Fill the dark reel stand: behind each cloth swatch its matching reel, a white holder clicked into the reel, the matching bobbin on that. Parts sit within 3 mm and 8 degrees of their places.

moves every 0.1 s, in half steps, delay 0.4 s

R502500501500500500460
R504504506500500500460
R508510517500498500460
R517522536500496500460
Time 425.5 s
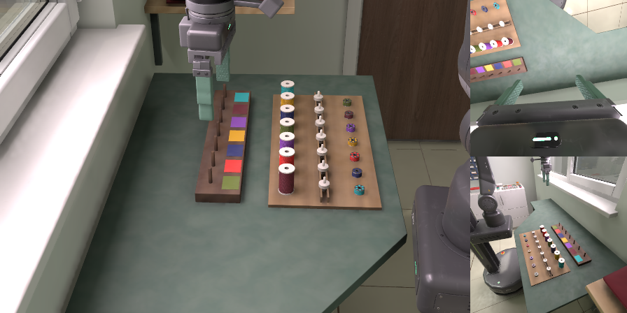C534 R490622466500600500482500402110e577534456

R525538557500498500465
R528548574500498500500
R531552582
R533554583500498500500
R535554584502496501500
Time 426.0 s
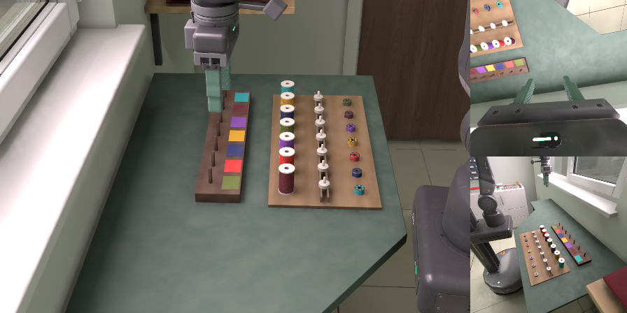C534 R492626471500600500484500401050e577534457

R534554585502496501500
R534552585
R532552585500498500500
R533554583
R533554583502498501500
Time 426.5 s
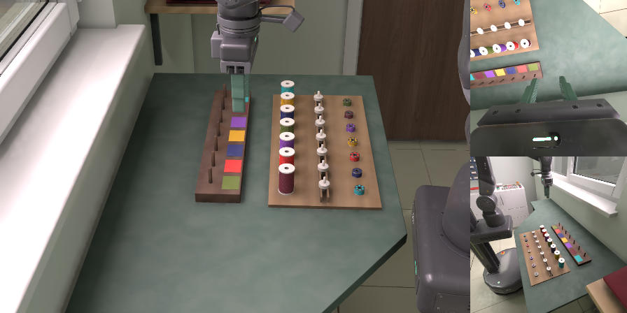C534 R501640493500600500487500401044e575535462

R535552584502496501500
R535552584
R532554585503498499500
R530554584503496499500
R533554583
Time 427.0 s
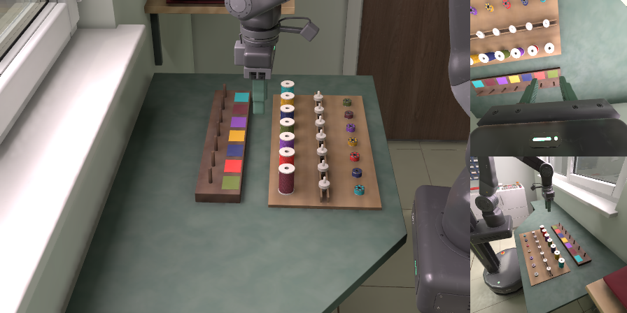C534 R509655515500600499488499401044e568537472

R534554581500498500500
R533556578500498500500
R528552570502498501500
R523548556502498501500
R514536537502498501500
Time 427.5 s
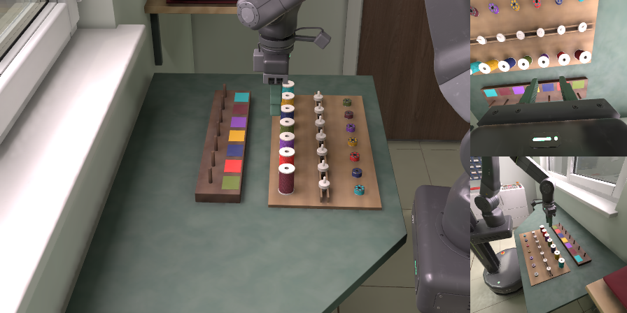C534 R517668536500600500491500400044e560544487

R509528515
R504514502
R502506496
R501500498
hold
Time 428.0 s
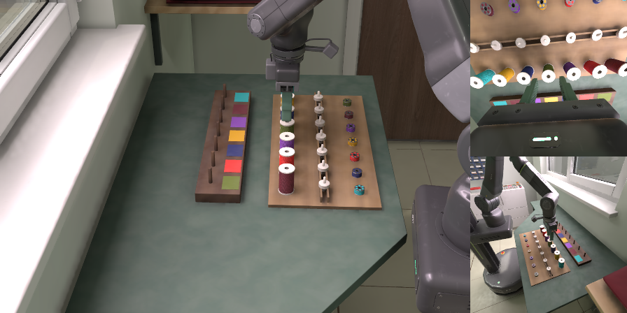C534 R524683553500600499493499400044e555552502

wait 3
R502496496
hold
hold
R502500496
R501510494
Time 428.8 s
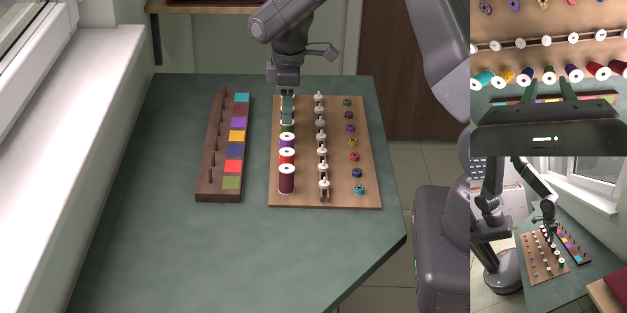C534 R524684554500600500493500400044e554554503

R501520494
R502530495
R502534496
R501526498
R501514498
hold
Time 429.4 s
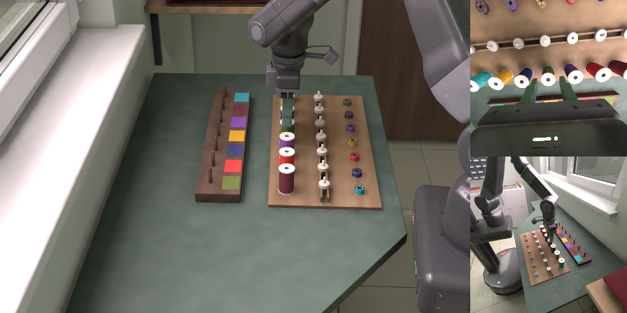C534 R524686553500600500493500400044e553554504

hold
R501498498500500500484
hold
R501500498
hold
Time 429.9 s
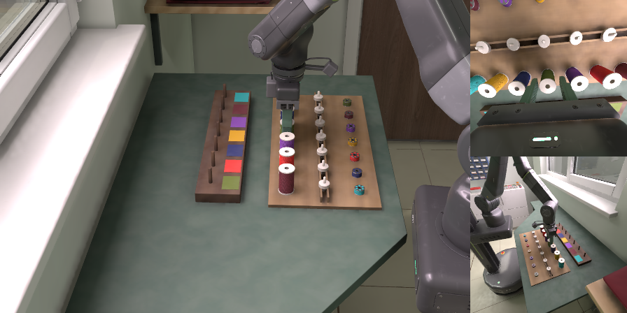C534 R524692553500600500493500400044e550557506

hold
hold
hold
hold
R501486498
R502468496
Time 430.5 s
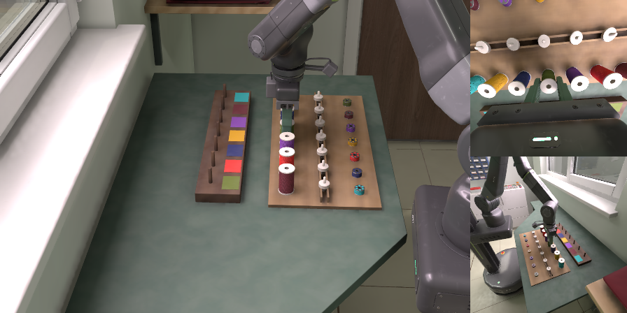C534 R524692553500600500493500400032e550558506

R498440495
R492420488
R478416475
R464424462
R448442446
R435458434
R428476426
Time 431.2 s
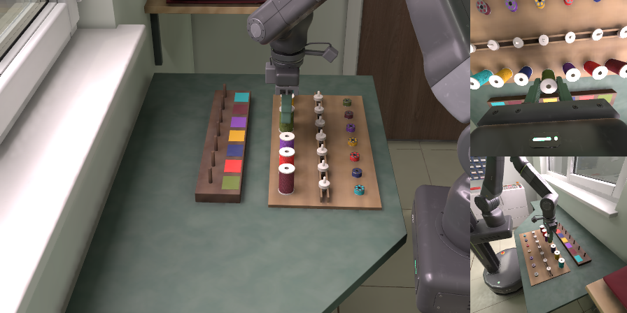C534 R523681552500600500493500400032e555552501

R427490423
R427504423
R426512425
R430518427
R434524431
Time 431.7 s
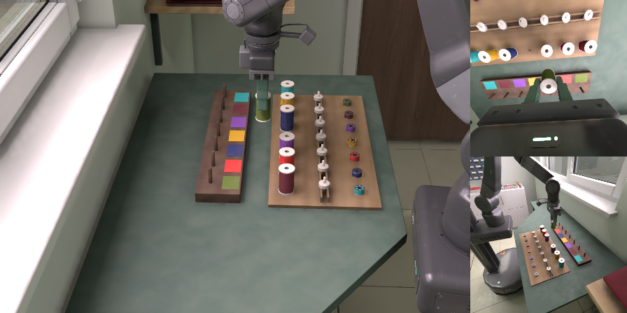C534 R510668539500600500493500400032e555546488

R447526443
R461528456
R478526475
R493522490
R500512500
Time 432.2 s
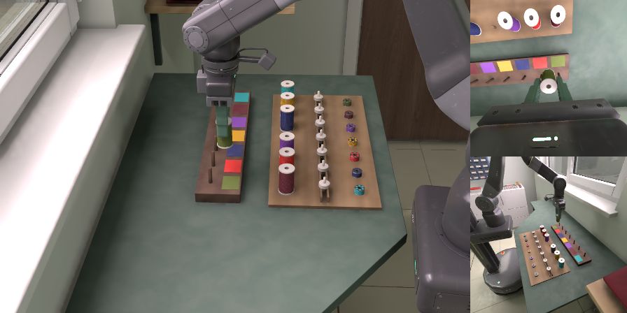C534 R489671518500600500493500400032e545550479

hold
hold
R503498499
hold
hold
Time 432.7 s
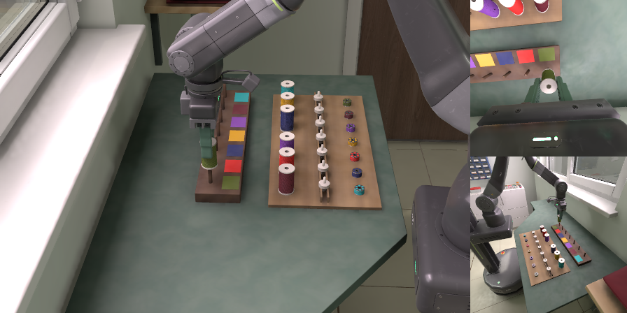C534 R483678512500600500493500400032e539553477

hold
hold
R502498501
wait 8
R501506498
R501512498
R501518498
R501522498
R501532498
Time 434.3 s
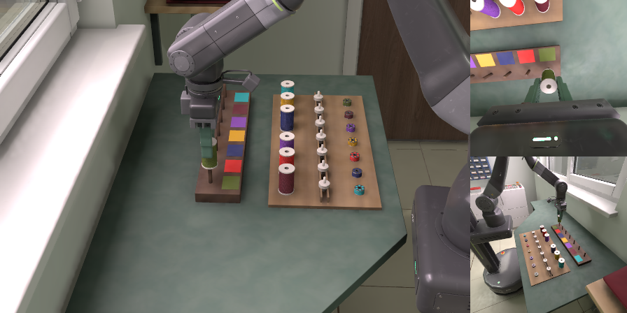C534 R483678512500600500493500400032e539553478

R501538498
R503532499
R503520499
hold
hold
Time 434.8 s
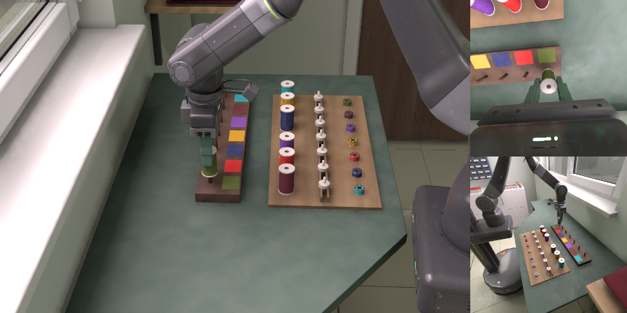C534 R483683512500600500493500400032e536556478

R501500498500500500512
hold
hold
hold
hold
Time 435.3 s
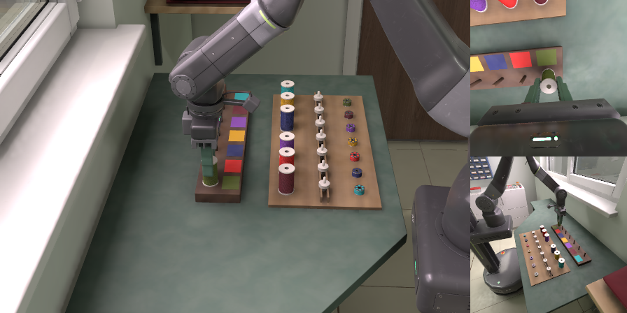C534 R483688512500600500493500400032e533559479

hold
R503484499
R504468500
R510452502
R520444505
R546448514
R573464522
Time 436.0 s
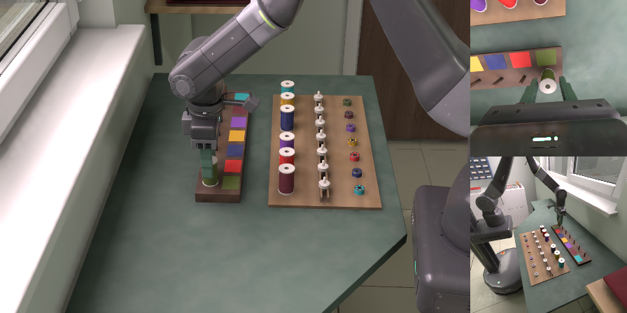C534 R483688512500600500493500400044e534558479

R593482528
R601496530
R602508531
R599518529
R583526524
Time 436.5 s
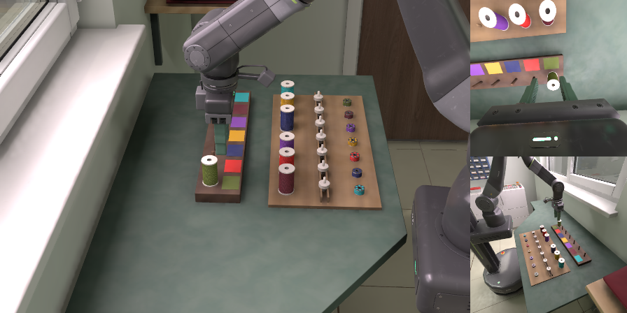C534 R492676515500600500493500400044e545550479

R562528517
R535526509
R514522502
R503512499
R501504498
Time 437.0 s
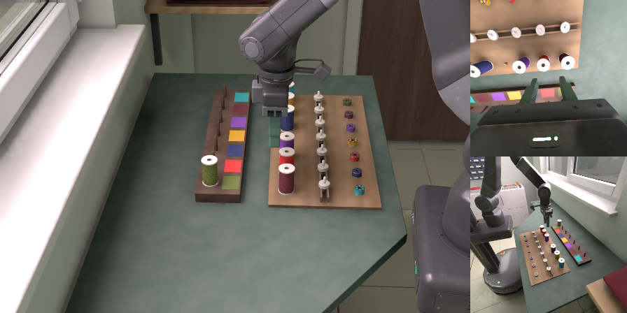C534 R516678522499600500493500400044e556545483

hold
hold
R501510498
R500522500
R500532500
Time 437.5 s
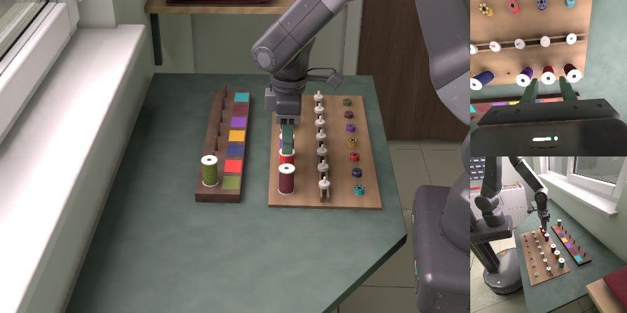C534 R522683524500600500493500400044e554546486

R501536498
R501528498
R501516498
hold
hold
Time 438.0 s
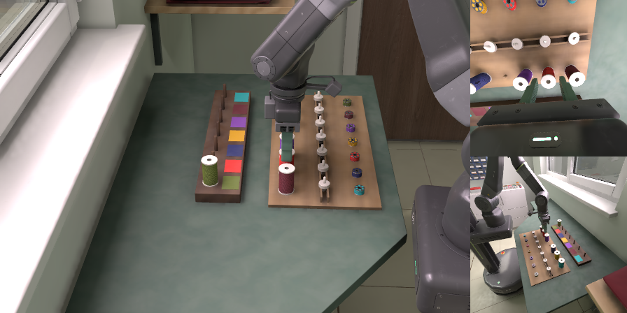C534 R522688524500600500493500400044e551549488

R503500499500500500484
hold
hold
hold
hold
hold
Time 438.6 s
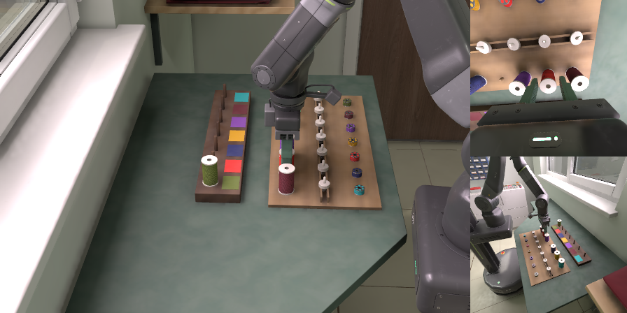C534 R522692524500600500493500400044e548551490

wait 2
R501486498
R499470497
R494450499
R482438501
R457436503
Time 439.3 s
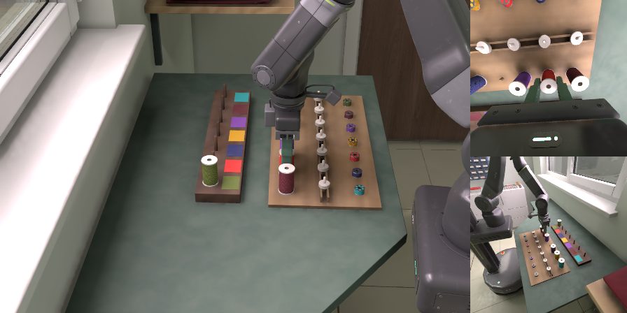C534 R522692524500600500493500400032e548551490

R431444502
R411458504
R402472504
R401484506
R405492506
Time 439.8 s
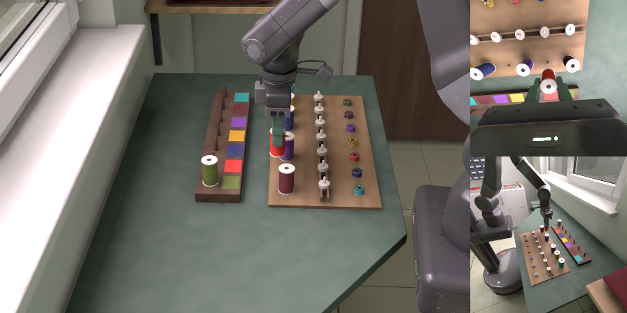C534 R515678524500600500493500400032e554546485

R423504505
R445512501
R471516500
R489518500
hold
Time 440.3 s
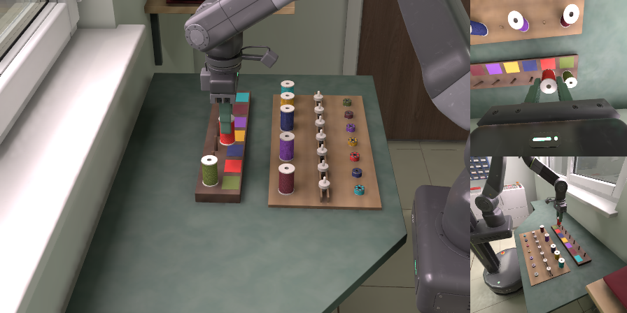C534 R490673526500600500493500400032e545551484

hold
R503498499
hold
R501500498
R501506498
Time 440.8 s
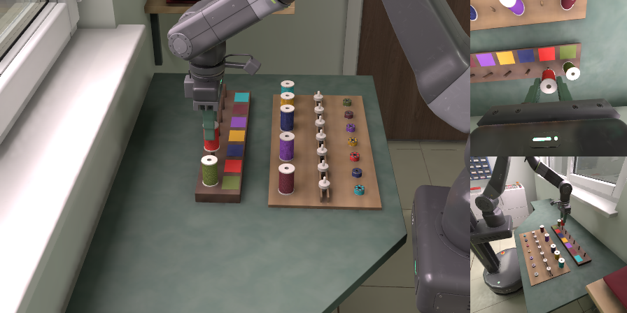C534 R484677526500600500493500400032e539556485

R503514499
R503520499
R503524499
R501532498
R501538498
R501534498
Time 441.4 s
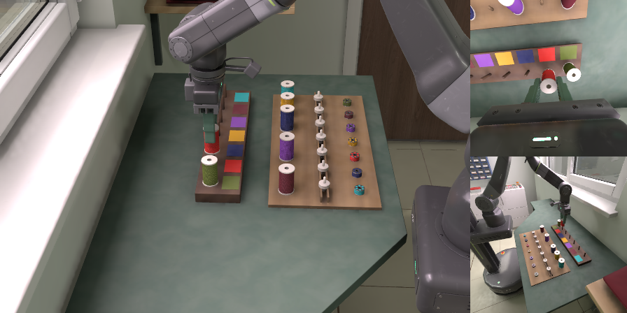C534 R484679526500600500493500400032e538556485

R501522498
R501510498
hold
hold
R501502498500500500512
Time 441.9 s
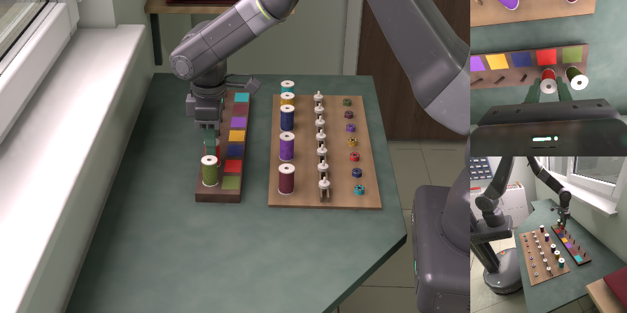C534 R484688526500600500493500400032e534561487

hold
hold
hold
hold
hold
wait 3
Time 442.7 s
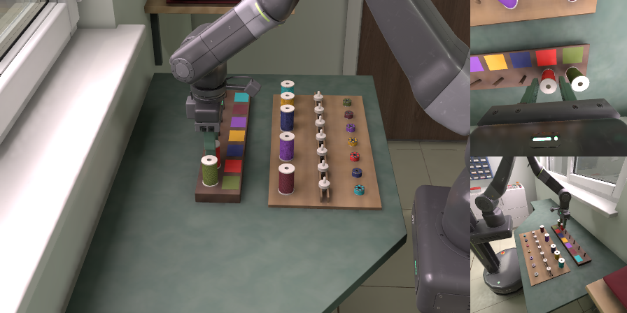C534 R484689526500600500493500400044e533561488

R500484500
R502470501
R504456502
R509452504
R525456522
R543468541
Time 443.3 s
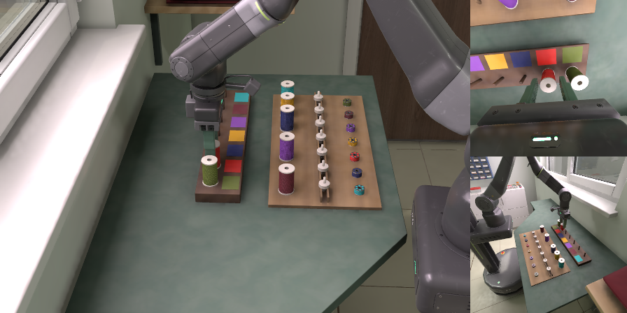C534 R484687526500600500493500400044e533561487

R562480558
R571488567
R575494573
R575500573
R575504573
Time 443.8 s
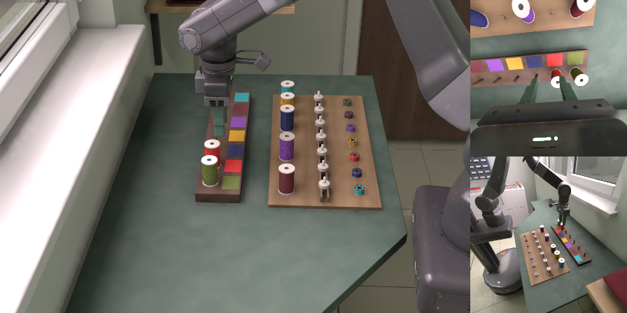C534 R490677533500600500493500400044e541555488

R575508573
R574512570
R567514565
R555516553
R542518539
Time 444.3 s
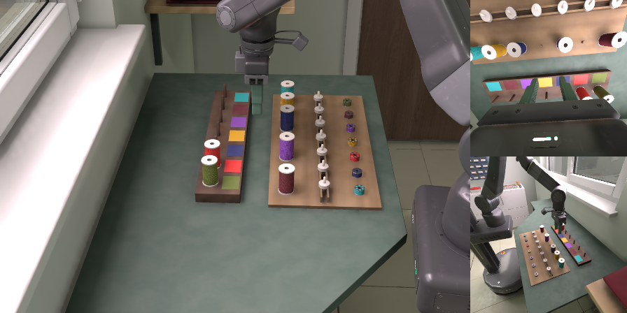C534 R510676552500600499493499400044e550553498

R524520520
R510518507
R503510499
hold
hold
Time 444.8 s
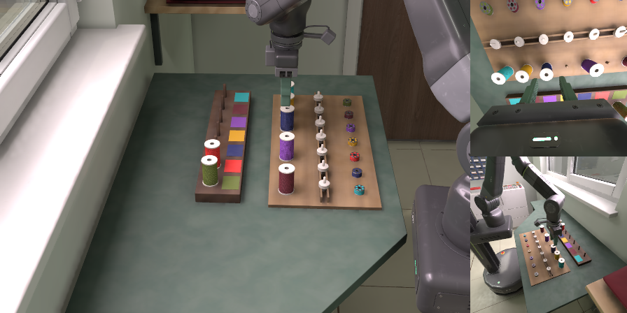C534 R524681567500600499493499400044e555556509

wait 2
R501510498
R501524498
R502534496
R501536498
R501528498
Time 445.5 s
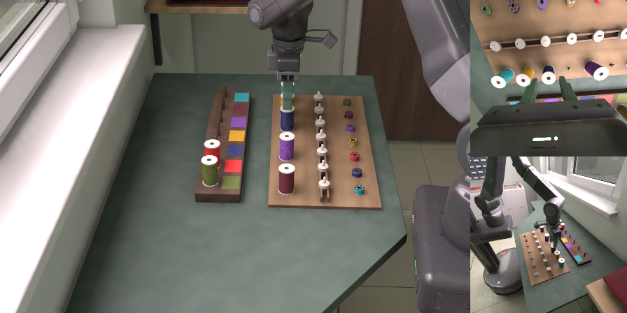C534 R525683567500600500493500400044e554558511

R501514498
R501504498
hold
hold
R501498498500500500484
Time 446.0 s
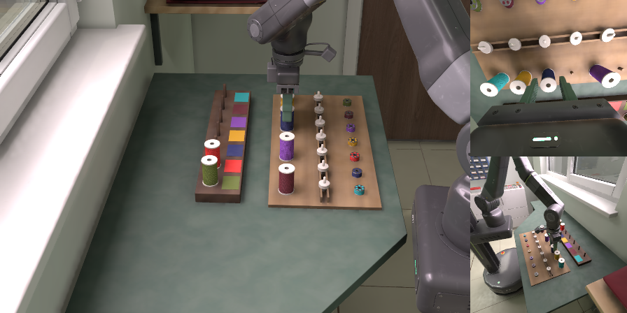C534 R525692567500600500493500400044e551562514

hold
hold
hold
hold
hold
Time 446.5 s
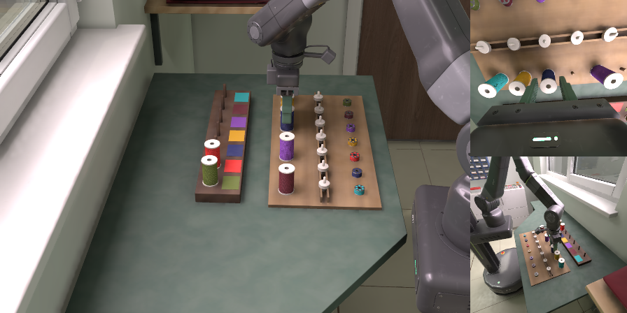C534 R525692567500600500493500400042e551562514

R502486496
R502470496
R494448493
R483432488
R463430475
R445440460
R431454449
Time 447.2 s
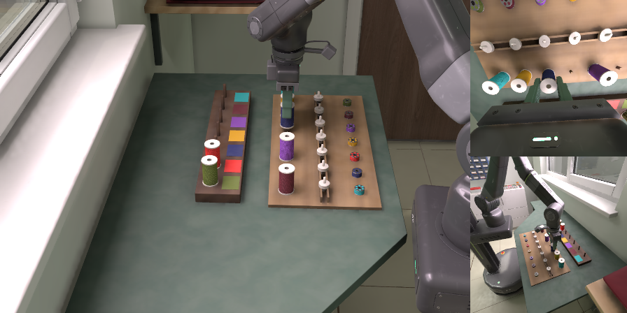C534 R525688567500600500493500400032e552561513

R422466445
R416480443
R416490443
R418500443
R423506446
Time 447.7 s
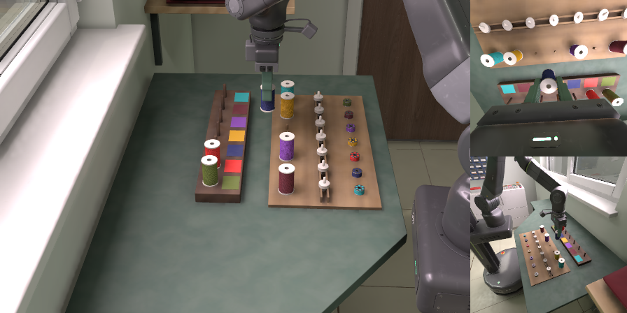C534 R511673558500600500493500400032e553554502

R439514455
R456518467
R477520483
R492518494
R501510498
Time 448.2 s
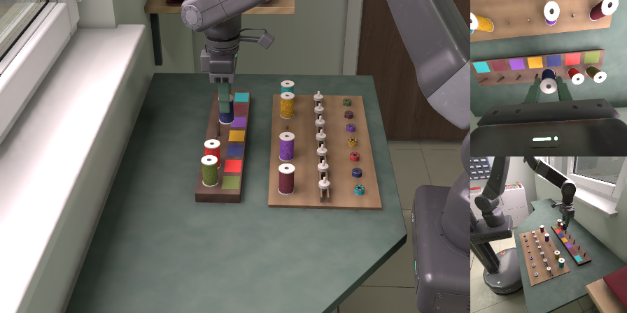C534 R491672545501600500493500400032e543556494

hold
hold
hold
R501504498
R500512500
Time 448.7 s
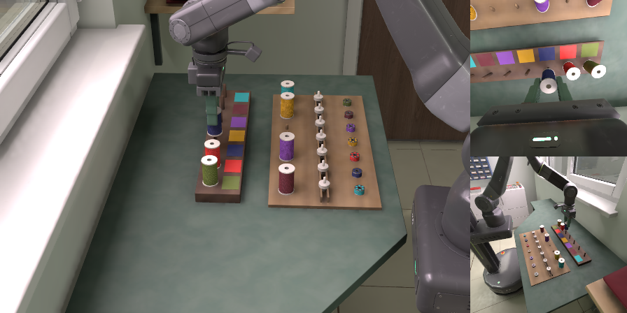C534 R485677541500600500493500400032e538559493

R501518498
R503524499
R503532499
R501538498
R501532498
R501520498
